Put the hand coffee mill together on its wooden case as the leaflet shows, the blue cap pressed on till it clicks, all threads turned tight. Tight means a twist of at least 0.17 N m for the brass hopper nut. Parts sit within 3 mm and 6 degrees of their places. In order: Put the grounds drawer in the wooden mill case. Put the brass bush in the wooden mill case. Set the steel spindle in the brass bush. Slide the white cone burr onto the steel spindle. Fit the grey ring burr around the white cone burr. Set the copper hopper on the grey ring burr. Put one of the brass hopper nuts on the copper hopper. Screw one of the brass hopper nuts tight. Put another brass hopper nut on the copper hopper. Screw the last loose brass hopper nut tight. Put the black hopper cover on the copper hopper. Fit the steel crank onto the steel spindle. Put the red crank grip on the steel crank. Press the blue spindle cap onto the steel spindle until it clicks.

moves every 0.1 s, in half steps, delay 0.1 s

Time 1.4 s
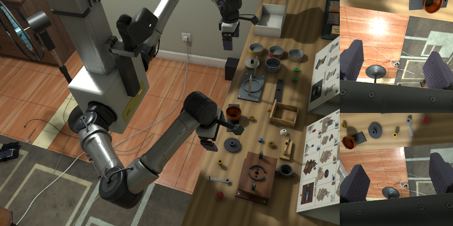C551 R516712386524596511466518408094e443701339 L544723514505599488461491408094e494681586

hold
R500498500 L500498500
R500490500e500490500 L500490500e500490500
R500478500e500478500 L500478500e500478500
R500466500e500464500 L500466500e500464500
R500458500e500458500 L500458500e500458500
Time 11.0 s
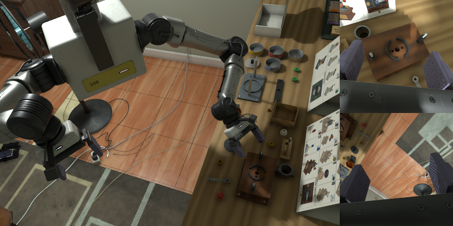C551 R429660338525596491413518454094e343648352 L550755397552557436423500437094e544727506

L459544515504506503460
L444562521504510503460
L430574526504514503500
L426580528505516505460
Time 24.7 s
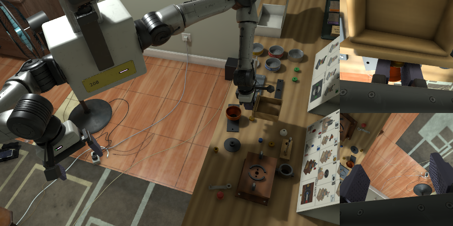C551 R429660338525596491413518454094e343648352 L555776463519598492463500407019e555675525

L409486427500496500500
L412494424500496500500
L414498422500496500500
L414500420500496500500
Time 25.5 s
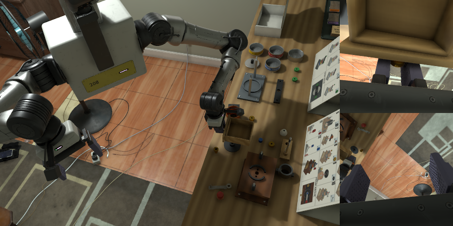C551 R429660338525596491413518454094e343648352 L520776431519598494469500405019e543729509

L440542412498496500500
L448554414
L461562418500498498500
L473568424500496500500
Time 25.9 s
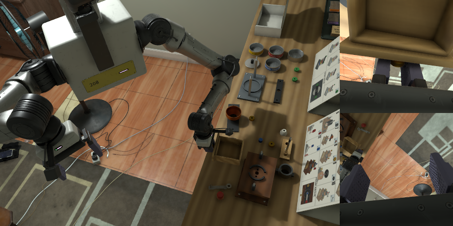C551 R429660338525596491413518454094e343648352 L509786413520598494471500404019e532744490

L485562434
L494552450498498500500
L505534468
L513520482
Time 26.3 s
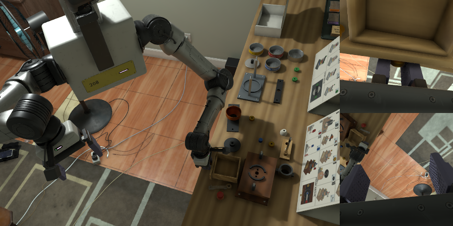C551 R429660338525596491413518454094e343648352 L507797401520598494472500404019e526749481

hold
hold
hold
hold
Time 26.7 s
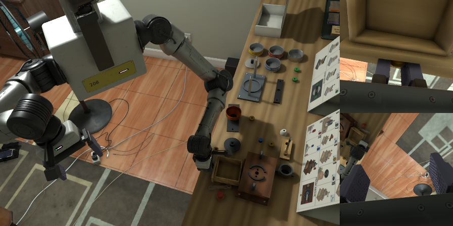C551 R429660338525596491413518454094e343648352 L508798400520598494472500404019e526749480

L507500497
L513500494
L514500492
L509500493
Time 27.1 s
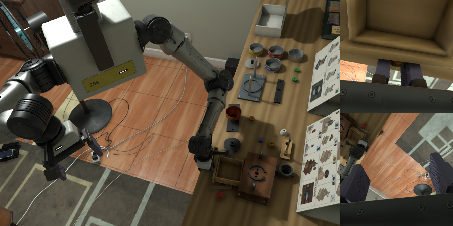C551 R429660338525596491413518454094e343648352 L510798400520598494472500404019e526749480

L505500497500504498500
L506500501500508498500
L509498506500510500500
L511498508500510500500
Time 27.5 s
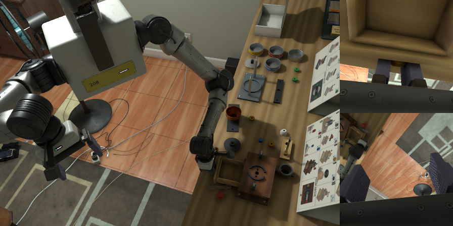C551 R429660338525596491413518454094e343648352 L511798400520598494468500405019e528748480

L507498505500506500500
hold
hold
L511500498
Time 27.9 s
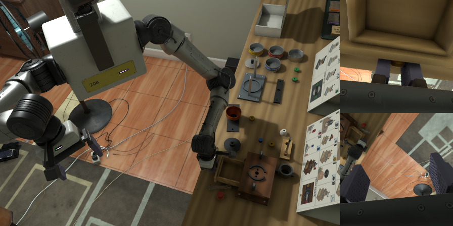C551 R429660338525596491413518454094e343648352 L512798400519598493466500406019e529747481

L523500494500502500500
L536500490
L545502486498502500500
L554502481
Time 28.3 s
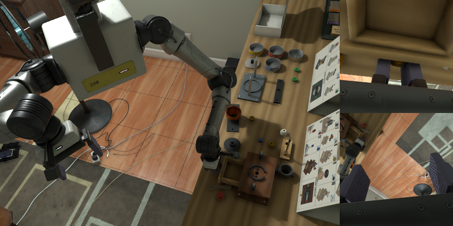C551 R429660338525596491413518454094e343648352 L519798399519598493465500406019e531745481

L559502478
L561500476
L559500478500500498500
L543502485e502496488
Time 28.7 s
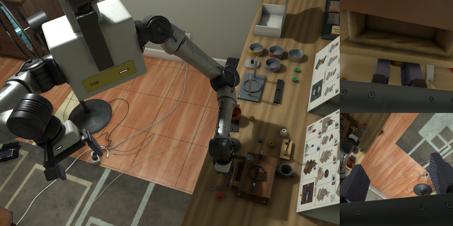C551 R429660338525596491413518454094e343648352 L531799394519598492464500407019e533742478

L528502491
L515502495
L511500494
L507500497
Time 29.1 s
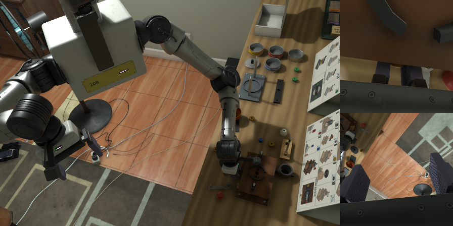C551 R429660338525596491413518454094e343648352 L535799393519598493464500407019e533742476

hold
hold
L505500497500500500510
hold
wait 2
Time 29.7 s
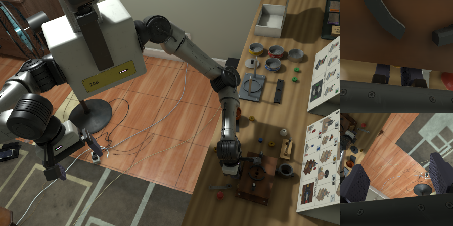C551 R429660338525596492413518454094e343648352 L535799393519598493464500407022e533742476

hold
hold
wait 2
L493490503
L482480509
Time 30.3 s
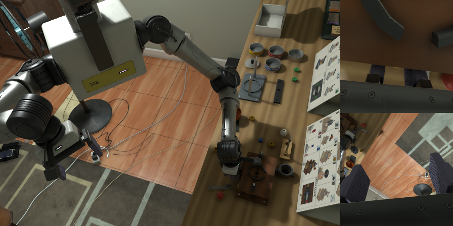C551 R429660338525596491413518454094e343648352 L535799392519598493464500407029e533742477

L466472522497502493500
L457470537494504487521
L461476550492508478500
L470484554489510472500
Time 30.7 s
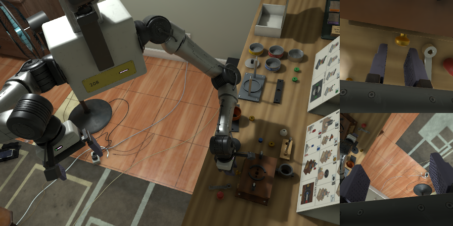C551 R429660338525596491413518454094e343648352 L527793399528595488461500408032e535742484

L479488553487510469500
L479490551485510467500
L480490547485510467500
L478490547483510469500
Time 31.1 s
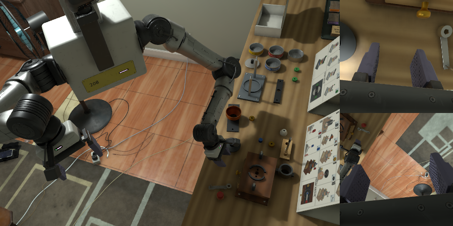C551 R429660338525596492413519454094e343648352 L523791409545586478455500410050e536741494

L480488547483510471500
L479488549485510471500
L480490543486508475500
L481492537489506482500
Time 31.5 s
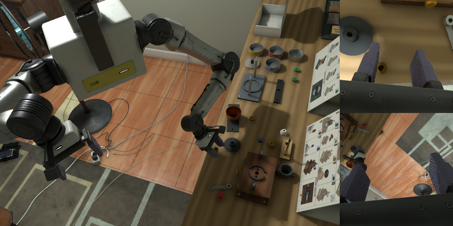C551 R429660338525596492413519454094e343648352 L519788419560572465449500414050e535740503

L487494528492504486500
L493494519495502491500
L496498510
hold
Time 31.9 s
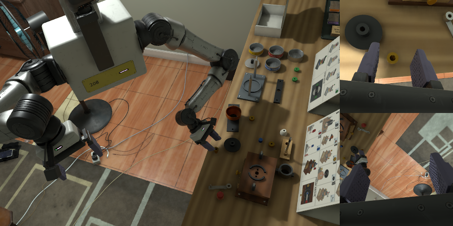C551 R429660338525596492413519454094e343648352 L516787424565564459447500415050e535740507

hold
hold
L505510497500500500493
L509522493500502500485
L512532492
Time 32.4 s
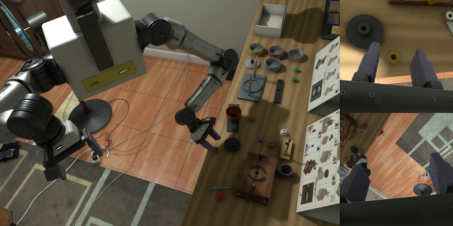C551 R429660338525596491413518454094e343648352 L517788424565564459447500415050e534740506

L514532492500500500500
L511526494
L509518495
hold
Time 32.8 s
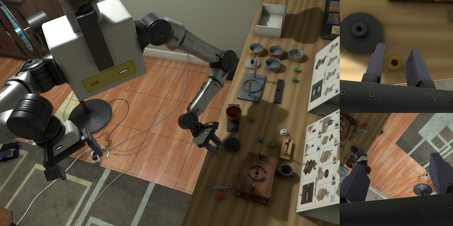C551 R429660338525596491413518454094e343648352 L519794422565564459447500415035e534741506

hold
hold
L500500500500500500465
hold
hold
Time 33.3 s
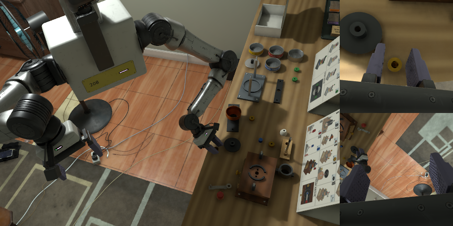C551 R429660338525596491413518454094e343648352 L520795422565564459447500415035e534741506

hold
hold
hold
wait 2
L500484498
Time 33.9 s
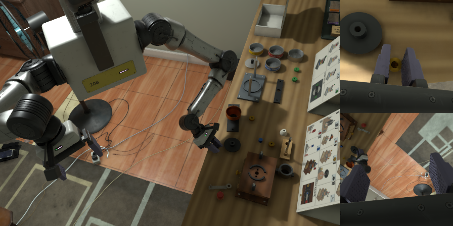C551 R429660338525596491413518454094e343648352 L520795422565564459447500415021e534741506

L505468493
L526456470
L544450445
L559446427
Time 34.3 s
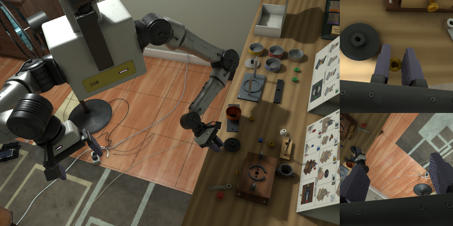C551 R429660338525596491413518454094e343648352 L524787416565564459447500415021e537739503

L563446420
L565448420
L560450423
L552456434
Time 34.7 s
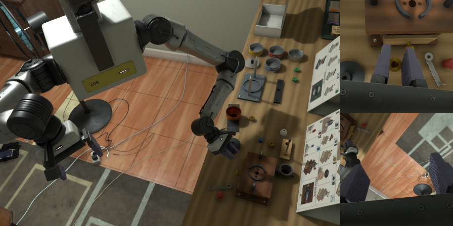C551 R429660338525596491413518454094e343648352 L537776400565564459447500415021e541735493

L541466448
L528476466
L516486478
L508494489
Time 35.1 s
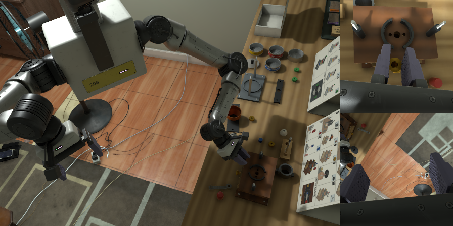C551 R429660338525596491413518454094e343648352 L544771392565564459447500415021e542733487

hold
hold
hold
L509500495
L520500487
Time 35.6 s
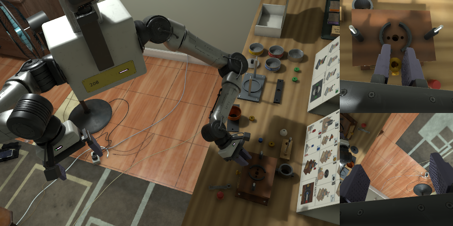C551 R429660338525596491413518454094e343648352 L545771391565564459447500415021e542733487

L536500478
L546502469
L548504470
L543506473
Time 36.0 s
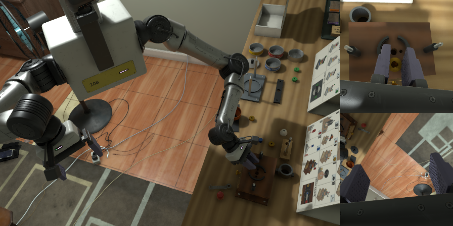C551 R429660338525596491413518454094e343648352 L554771385565564459447500415021e543732483

L527510484
L509512493
L500514500
L498512500
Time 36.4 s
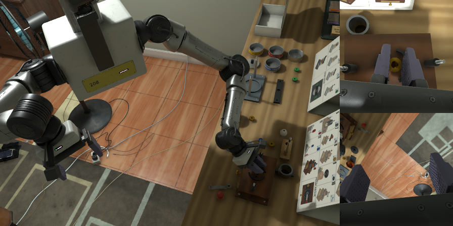C551 R429660338525596491413518454094e343648352 L557774383565564459447500415021e542732482

L500508500
hold
hold
hold
L500502500
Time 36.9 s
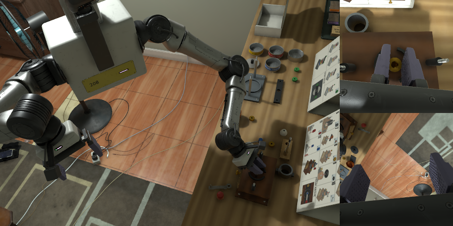C551 R429660338525596491413518454094e343648352 L557775383565564459447500415021e542732482

L500504500
L500508500
L500512500
L500518500
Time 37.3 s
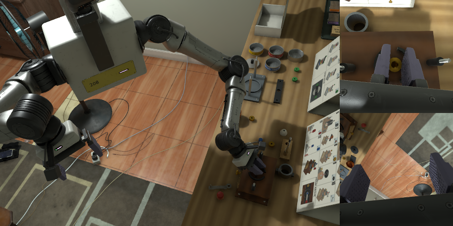C551 R429660338525596491413518454094e343648352 L557776383565564459447500415021e542733482

L500520500
L500520502
L500514502
L498508500
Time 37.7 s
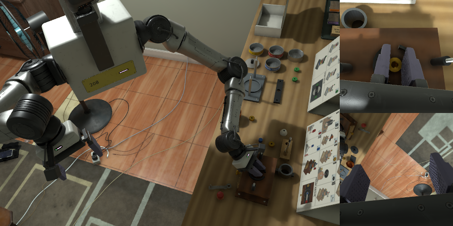C551 R429660338525596491413518454094e343648352 L557780383565564459447500415021e541734481

hold
L500502500
hold
L500502500500500500510
L500502500500500500508
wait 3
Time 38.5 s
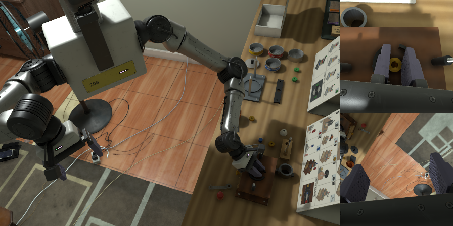C551 R429660338525596491413518454094e343648352 L557780383565564459447500415023e541734481

hold
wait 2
L495488503
L492474509500500500507
L505452519498498498500
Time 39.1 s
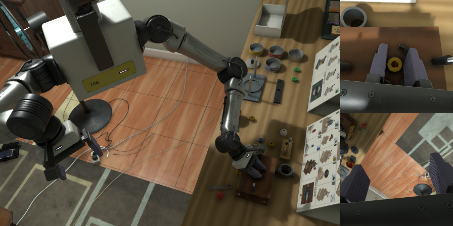C551 R429660338525596491413518454094e343648352 L556779384565564459447500415029e541734482

L523438530498494498500
L547438545498490498500
L565450558497488495500
L575470568497488493500
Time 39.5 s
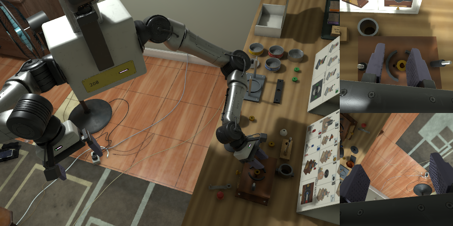C551 R429660338525596491413519454094e343648352 L562767391568563462451500413036e547726490

L577488570497488493500
L575502568497488495500
L572510565499490496500
L559518555499492496500
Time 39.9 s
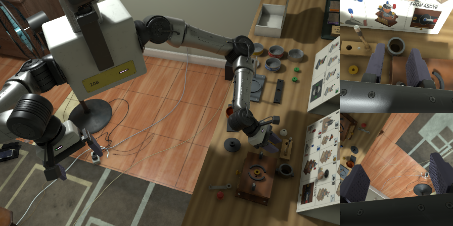C551 R429660338525596491413519454094e343648352 L578765405573559466458500409036e551718502

L545520542498494498500
L528518525
L518512515500498498500
hold
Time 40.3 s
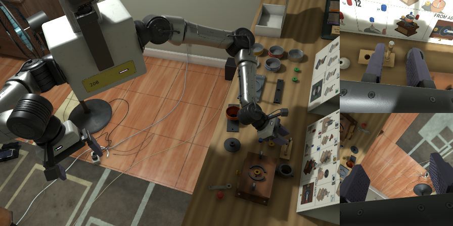C551 R429660338525596491413519454094e343648352 L587769413575558468461500408036e551716506

L502502502
hold
hold
L504510499500500500497
L509522497
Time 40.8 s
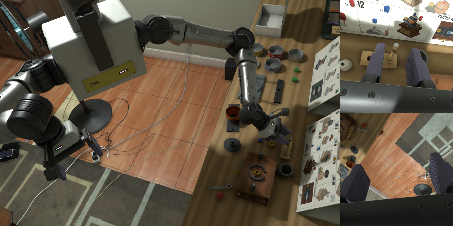C551 R429660338525596491413518454094e343648352 L587769414576557469462500408036e551717506

L511534496
L513542496
L515546496500500500491
L515546495500500500488
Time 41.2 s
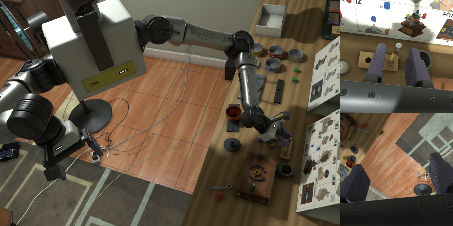C551 R429660338525596491413518454094e343648352 L590777413576557469462500408029e549721503

L513542494
L511534496
L509524497
L506514499
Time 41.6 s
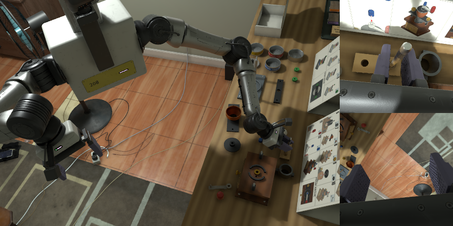C551 R429660338525596491413518454094e343648352 L593785412576557469462500407021e547725500

L502506498
L500502500
hold
L500500500500500500479
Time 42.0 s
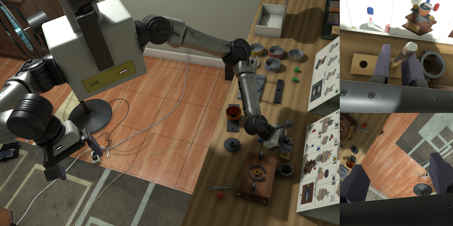C551 R429660338525596491413518454094e343648352 L593786412576557469462500408021e547725500

L500500500
hold
hold
hold
hold
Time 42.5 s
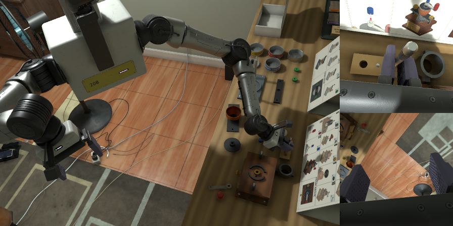C551 R429660338525596491413518454094e343648352 L593786412576557469462500408008e547725500

hold
hold
L500488500
L500472500
L500452500
